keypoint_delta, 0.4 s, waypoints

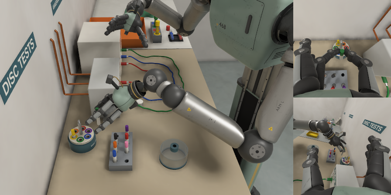R -64 450 949, -9 7 -99, -90 -43 5, 126, tips 0 -75 145, 23 74 147, 0 74 147, -23 74 147. L -158 620 720, -83 56 3, 4 1 100, 6, tips 0 12 144, 23 -84 143, 0 -11 146, -23 -84 143. Base. Camera 790, 1 62 79, 100 -2 0

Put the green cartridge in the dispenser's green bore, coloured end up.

R500500500499500500499500500 L451491452519501554507501567t500488495i500505502m500518492r500505502 B500500500
